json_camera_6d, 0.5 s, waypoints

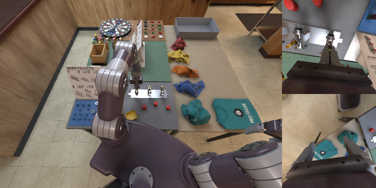R 553 195 534, 0 50 87, -91 -37 21, 94. L -37 -60 951, 0 49 87, -100 -1 0, 8. Base. Head 25 60. Camera 920, 0 -50 -87
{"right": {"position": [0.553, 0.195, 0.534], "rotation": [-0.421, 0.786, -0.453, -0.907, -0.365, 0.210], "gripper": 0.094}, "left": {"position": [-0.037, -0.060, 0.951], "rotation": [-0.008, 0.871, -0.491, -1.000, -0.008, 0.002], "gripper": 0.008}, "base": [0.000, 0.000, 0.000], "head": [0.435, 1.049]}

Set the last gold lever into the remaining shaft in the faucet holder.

{"right": {"position": [0.553, 0.196, 0.533], "rotation": [-0.421, 0.786, -0.452, -0.907, -0.366, 0.210], "gripper": 0.094}, "left": {"position": [-0.036, -0.060, 0.951], "rotation": [-0.008, 0.872, -0.490, -1.000, -0.004, 0.009], "gripper": 0.021}, "base": [0.000, 0.000, 0.000], "head": [0.435, 1.048]}
